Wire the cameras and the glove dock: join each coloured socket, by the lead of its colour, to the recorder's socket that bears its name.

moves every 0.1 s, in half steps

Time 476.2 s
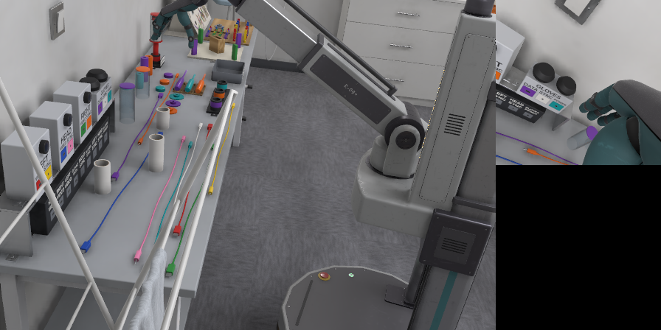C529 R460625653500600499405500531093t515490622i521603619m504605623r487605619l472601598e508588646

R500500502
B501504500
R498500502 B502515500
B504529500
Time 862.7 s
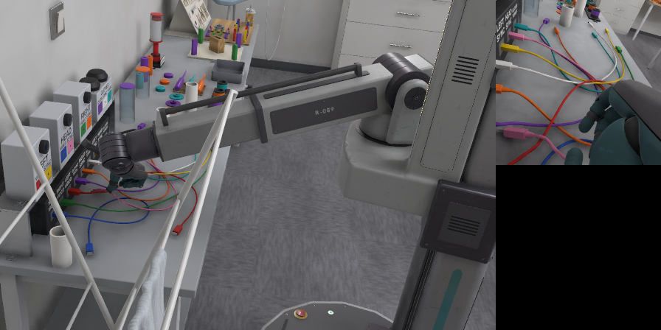C529 R435706579470594517550500587007t518530604i518566605m506536587r491532578l481532570e463654549

R498500502500500500500
hold
R496504503500502500500t500502500i500497499
R489514508500506500500t500504499i501496498m500500499r500499499l501500500
R482522511500508500500t500501500i500499500m500501500r500499500
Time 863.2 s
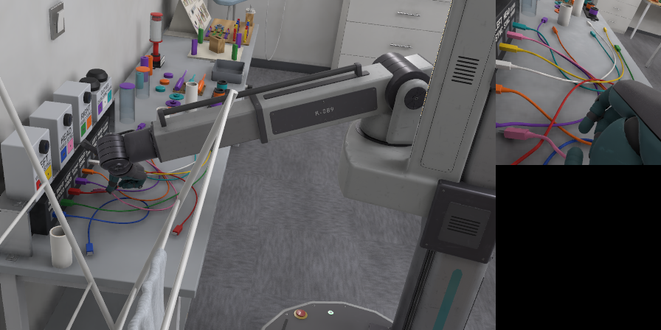C529 R435707579470594518551500586005t518530604i518565605m506536587r491532578l481532570e461655549

R478526512500510500500t500501499i500498499m500501500
R480526512500508498500t500507497i501493497m500499497r500499497l501500498
R487524508500506498500t500500501i500500501m500500501r500500499l500501501
R495522505t500499501i500502501m500500501
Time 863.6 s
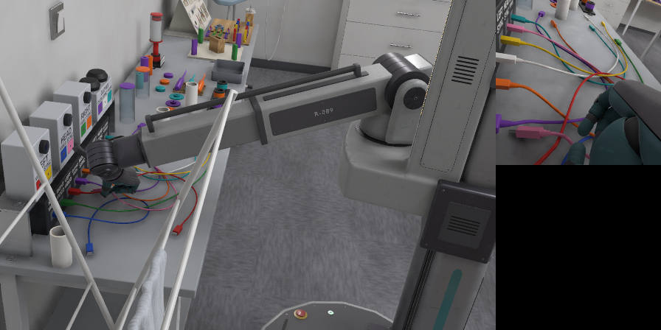C529 R430713581472594520557499582000t518536602i519560603m506536585r492531577l482532569e455660551

R498520502i499504502r500501501
R500516502
hold
hold
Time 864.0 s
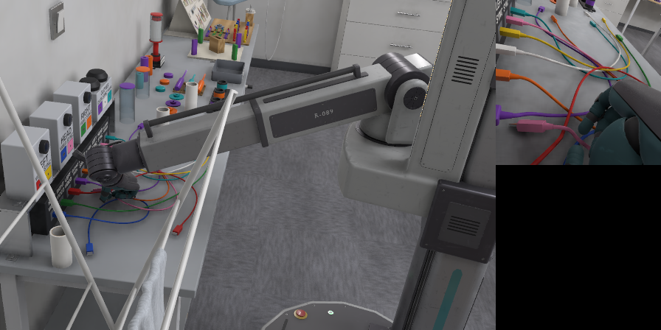C529 R430716581472594520557499582003t518533604i518563605m506536587r492532578l482533571e455663551

hold
Rt500502500i501497499
Rt500505500i501495499
hold
Ri500496499
Ri501496499
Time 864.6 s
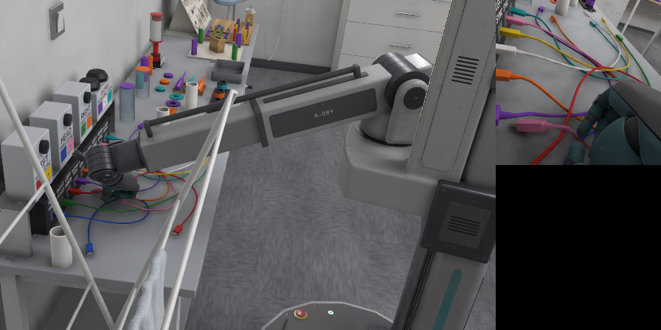C529 R430716581472594520557499582000t518537604i519558604m506536587r492532578l482533571e455663551

Rt500501500i501496499
Rt500502500i501496499
Rt500503500i500496499
Rt500504500i500496499
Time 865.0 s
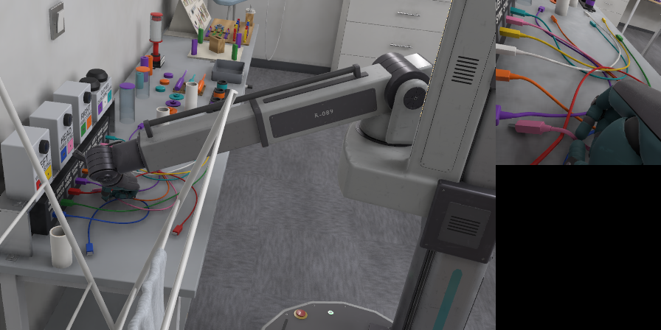C529 R430716581472594520557499582000t518539604i520554603m506536587r492532578l482533571e455663551

Ri501496499
Ri501496498
Rt500504499
Ri500496498
